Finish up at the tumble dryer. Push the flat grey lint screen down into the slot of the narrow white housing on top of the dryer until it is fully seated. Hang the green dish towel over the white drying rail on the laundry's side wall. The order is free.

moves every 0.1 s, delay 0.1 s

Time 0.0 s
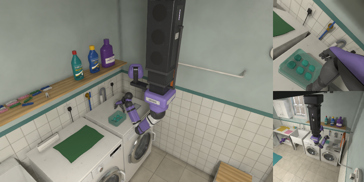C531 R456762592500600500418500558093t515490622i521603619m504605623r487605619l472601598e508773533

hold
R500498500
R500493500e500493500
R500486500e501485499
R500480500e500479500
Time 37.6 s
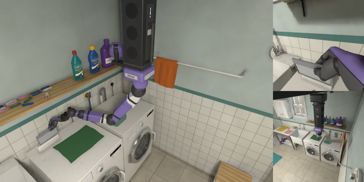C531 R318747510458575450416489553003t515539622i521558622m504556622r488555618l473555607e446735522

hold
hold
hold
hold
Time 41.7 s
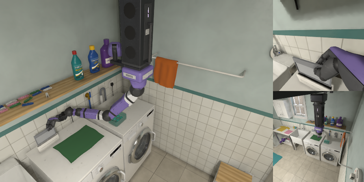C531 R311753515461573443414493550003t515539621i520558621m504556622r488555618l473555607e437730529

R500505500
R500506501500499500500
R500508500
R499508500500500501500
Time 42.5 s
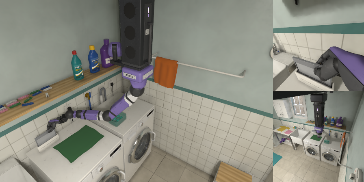C531 R311759515461572443413492549003t515539621i520558621m504556622r488555618l473555607e438730529

hold
R500501500
hold
Rt499514495i500492498m500491496
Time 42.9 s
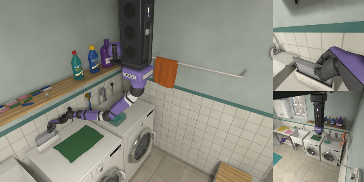C531 R311760515461572443413492549003t515539621i520558621m504556622r488555618l473555607e438730529

R500500500
R500503500
R500507500
R500511500
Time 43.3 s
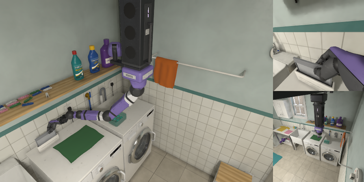C531 R311761515461572443413492549003t515539622i521558622m504556622r488555618l473555607e438730529

R500513500
R500515500
R500515500
R500513500
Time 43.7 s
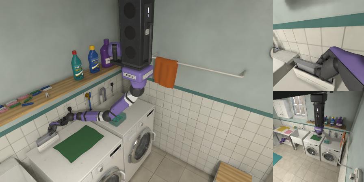C531 R311767515461572443413492549003t515539622i521558622m504556622r488555618l473555607e438730529

R500511500
R500509500
R500508500
R501508500
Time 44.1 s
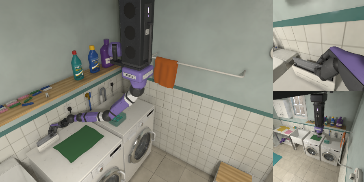C531 R310771515460572443413492549003t515539622i521558622m504556622r488553618l473555607e438730529

R502509500t498515494r500504502l499501500
hold
hold
hold
